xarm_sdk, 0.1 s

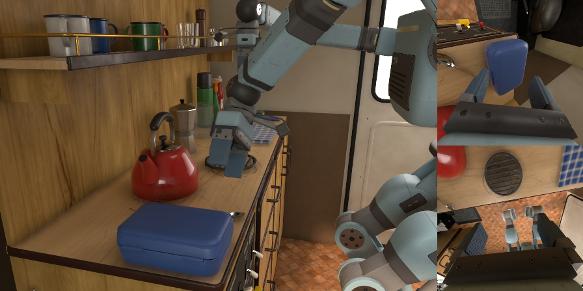R 593 69 1127, 0 0 -100, 0 -100 0, 94. L 543 538 966, 8 59 -81, 18 79 59, 75. Camera 381 1182 1212, 25 -92 -29, -96 -27 0
right.set_servo_cartesian([592.7, 68.7, 1126.9, 180.0, 0.0, 0.0])
right.set_gripper_position(850)
left.set_servo_cartesian([543.4, 537.9, 965.8, 143.8, -2.6, 168.9])
left.set_gripper_position(678)

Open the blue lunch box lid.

right.set_servo_cartesian([592.5, 69.1, 1127.1, 180.0, 0.0, 0.0])
left.set_servo_cartesian([568.9, 528.5, 930.8, 136.0, -5.1, 165.9])
